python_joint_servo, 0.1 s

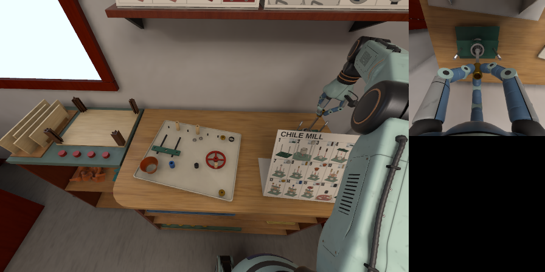R joints 24 47 48 2 80 -88, 595 -266 230, 0 -1 -100, 44 90 -1, 12, tips 0 -13 146, 13 8 146, -13 7 146. Torso joints 304. Base. Camera 46 214 701, 63 3 -77, 5 -100 0
arm.servo_j([0.420, 0.816, 0.835, 0.030, 1.399, -1.538])
arm.gripper.move(0.012)
arm.move_thumb(0.000, -0.013, 0.146)
arm.move_index(0.013, 0.008, 0.146)
arm.move_middle(-0.013, 0.007, 0.146)
torso.move(0.304)
base.move(0.000, 0.000, 0.000)

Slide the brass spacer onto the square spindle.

arm.servo_j([0.420, 0.818, 0.852, 0.030, 1.379, -1.538])
arm.gripper.move(0.000)
arm.move_thumb(0.000, -0.003, 0.141)
arm.move_index(0.001, 0.000, 0.140)
arm.move_middle(0.000, 0.000, 0.139)
